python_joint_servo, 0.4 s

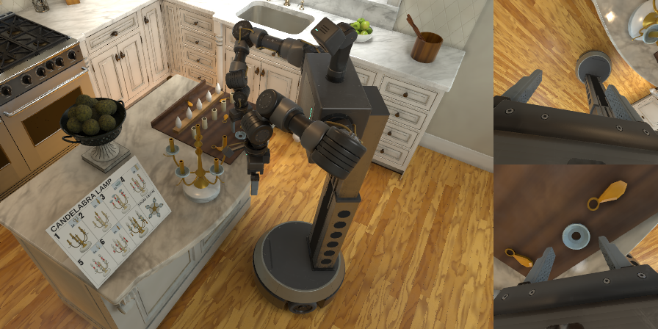R joints 90 45 -124 126 -61 -19 46, 371 -306 73, 0 0 -100, -87 -50 0, 77. L joints 159 50 -130 131 -78 41 160, 359 360 442, 0 0 -100, 0 -100 0, 110. Torso joints 918. Base. Camera 444 1156 1341, -5 -69 -73, -100 4 4
right.servo_j([1.567, 0.789, -2.170, 2.199, -1.066, -0.340, 0.802])
right.gripper.move(0.077)
left.servo_j([2.773, 0.880, -2.276, 2.286, -1.368, 0.714, 2.784])
left.gripper.move(0.110)
torso.move(0.918)
base.move(0.000, 0.000, 0.000)

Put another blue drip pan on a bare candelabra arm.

right.servo_j([1.551, 0.788, -2.171, 2.187, -1.056, -0.351, 0.791])
